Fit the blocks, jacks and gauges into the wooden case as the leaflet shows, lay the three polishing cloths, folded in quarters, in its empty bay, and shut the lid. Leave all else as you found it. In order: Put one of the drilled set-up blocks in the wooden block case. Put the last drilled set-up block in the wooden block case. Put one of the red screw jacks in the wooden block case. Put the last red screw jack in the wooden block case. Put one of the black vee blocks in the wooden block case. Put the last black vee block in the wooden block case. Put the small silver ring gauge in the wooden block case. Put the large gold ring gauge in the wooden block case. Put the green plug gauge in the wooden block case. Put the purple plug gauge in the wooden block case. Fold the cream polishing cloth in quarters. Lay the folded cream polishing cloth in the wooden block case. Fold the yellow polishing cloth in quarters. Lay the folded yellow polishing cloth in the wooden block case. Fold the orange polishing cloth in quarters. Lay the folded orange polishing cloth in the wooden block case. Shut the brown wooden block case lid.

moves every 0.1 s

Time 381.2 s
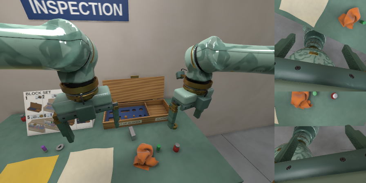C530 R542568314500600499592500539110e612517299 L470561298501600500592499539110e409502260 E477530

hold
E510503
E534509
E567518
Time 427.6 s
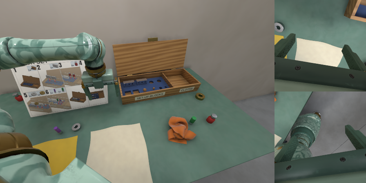C543 R588563248499600499590500457110e632523192 L462584332500600500598500522110e395529313 E526543

B466538496
B466539496
B466539496
B465539496
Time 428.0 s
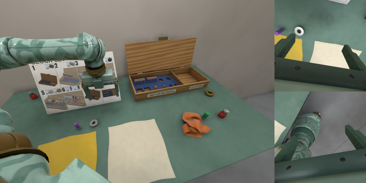C543 R588563248499600499590500457110e632523192 L462584332500600500598500522110e396529313 E526543

B465539496
B465539496
B467538496
B469536496
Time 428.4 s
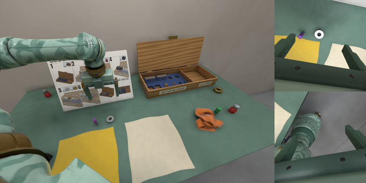C543 R588563248499600499590500457110e632523192 L462584332500600500598500522110e396529313 E526543

B470534496
B472531497
B474528497
B478525497
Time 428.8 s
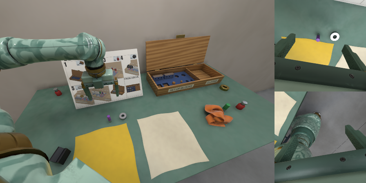C543 R588563248499600499590500457110e631523192 L462584332500600500598500522110e395529313 E526543

B481522498
B484518498
B488513499
B491509499
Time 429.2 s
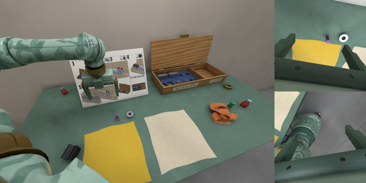C543 R588563248499600499590500457110e630523191 L462584332500600500598500522110e394529313 E526543

B495505499
hold
hold
hold
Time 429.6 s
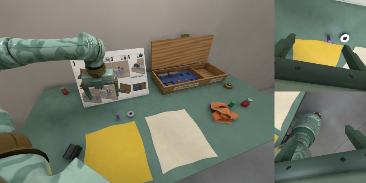C543 R588563248499600499590500457110e629523191 L462584332500600500598500522110e393529313 E526543

hold
hold
L479502497500499500494
L459504495500499500488
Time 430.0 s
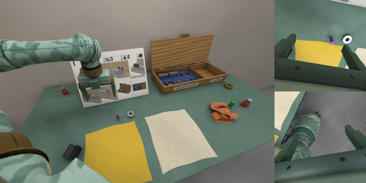C543 R588564248499600499590500457110e629523191 L456584331500600500597501523098e390530310 E526543

L450504493500499500500
L450504493500498500494
L451504493
L451505493500499500494
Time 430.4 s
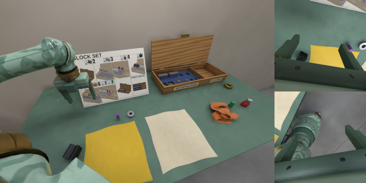C543 R588563248499600499590500457110e629523191 L435586328501600500597499525086e376541292 E526543

L451505493500499500500
L450505493500498501494e488524460
L450504494e490523460
L451505496500499501500e494518465
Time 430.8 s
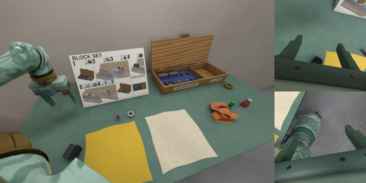C543 R588563248499600499590500457110e629523191 L414588326501600501596499527080e370552274 E526543

L457506505499499501500e496507478
L462507515
L465507521
L465508522e502505505
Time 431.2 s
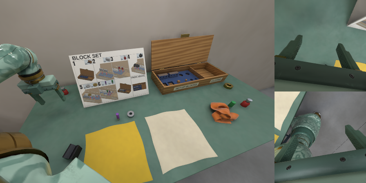C543 R588563248499600499590500457110e629523191 L398592332501600499596499527080e369554269 E526543

L465507523e502506506
L466507524501500501497e503505510
L474506528
L481505533501500501497
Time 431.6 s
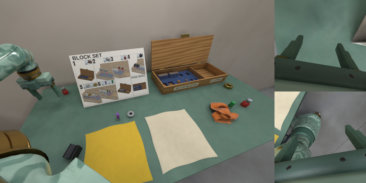C543 R588563248499600499590500457110e629523191 L386595344501600499596499528074e370555274 E526543

L485505536
L486505536501500501496
L485504536
L486504534
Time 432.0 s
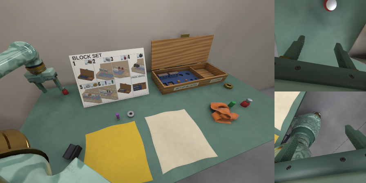C543 R588563248499600499590500457110e629523191 L379597359501600499596500528070e373548286 E526543

L491502522
L497500508
hold
hold
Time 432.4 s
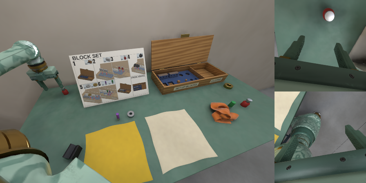C543 R588563249499600499590500457110e629523191 L378598363500600500596500527070e375545291 E526543

L499504514500500500495
L497508528500500500490
Re501500500 L497509534e521483534
L498509531
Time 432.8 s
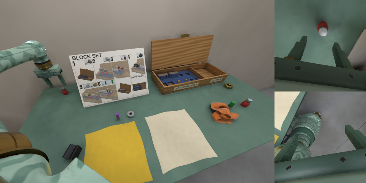C543 R588563248499600499590500457110e629523191 L377601373500600499596500527060e381538301 E526543

L499507519501500500500
hold
hold
hold
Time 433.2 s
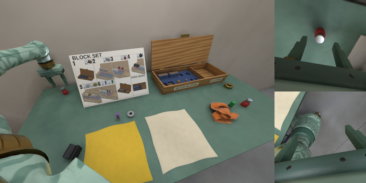C543 R588563248499600499590500457110e629523191 L376602377500600500596500527060e385537306 E526543

L500507500501500500496
L500515499500500500492
L500518498
L500517499
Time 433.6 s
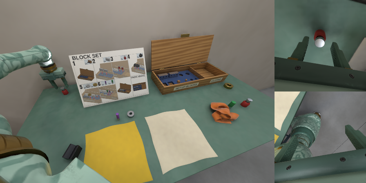C543 R588563248499600499590500457110e629523191 L377609377500600500596500528052e386539306 E526543

L500516500
L500515500501500500496
L500514500
L499513499
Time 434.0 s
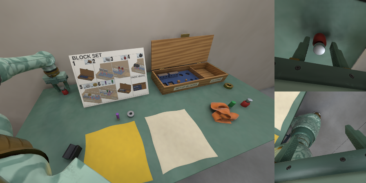C543 R588563248499600499590500457110e629523191 L377615377500600500596500527048e387540308 E526543

L499507499
L500502500
hold
L500499499500500500460
L500499499500500500460
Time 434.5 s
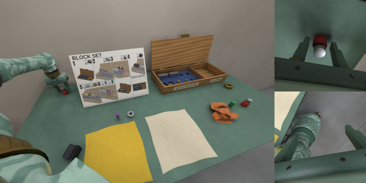C543 R588563248499600499590500457110e629523191 L376616377500600501596500527036e387541308 E526543

L500500500500500500464
hold
hold
hold
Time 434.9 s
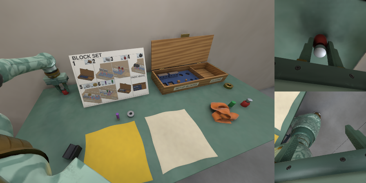C543 R588563248499600499590500457110e629523191 L376616377500600500596500527031e387541308 E526543

L500493500
L500485500
L500481499
L501480497
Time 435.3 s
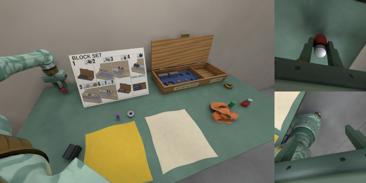C543 R588563248499600499590500457110e629523191 L376611376500600501596500527031e386540307 E526543

L504478488
L506476476
L508475470
L510477468
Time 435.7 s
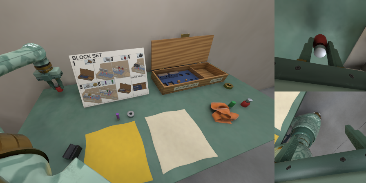C543 R588563248499600499590500457110e629523191 L379601367500600502596500527031e378541296 E526543

L515482463
L519486457
L521487454
L522488453
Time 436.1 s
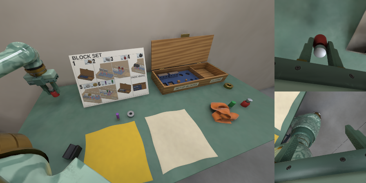C543 R588563248499600499590500457110e629523191 L387595348499600502596500528031e371548280 E526543

L522488453
L523489456
L529491467
L536494480e500495500
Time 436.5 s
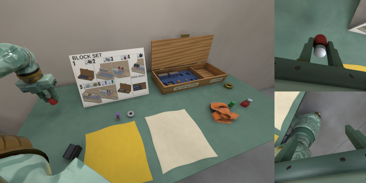C543 R588563248499600499590500457110e629523191 L399591332499600502596500528031e368549268 E526543

L540496487e501496509
L541496488e501494512
L541496487e502492515
L541496488e504492519
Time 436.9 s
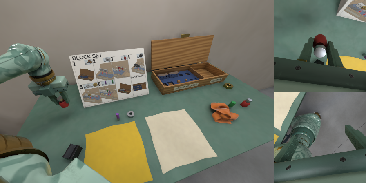C543 R588564249499600499590500457110e629523191 L416589327499600501596500528031e369547273 E526543

L543497496499501500500e508491530
L545499505499502500500
L547499509500503499500
L546499509500503499500
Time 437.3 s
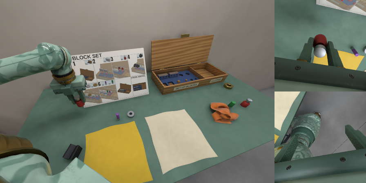C543 R588564249499600499590500457110e629523191 L435589329499600500597501525031e374542288 E526543

L546499509500503499500
L546500510500503499500
L546500510500503500500
L544499509500503500500
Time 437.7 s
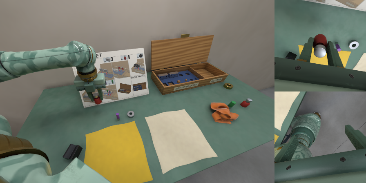C543 R588564249499600499590500457110e629523191 L454589333499600500598501521031e386537306 E526543

L528499505500502499500
hold
hold
hold
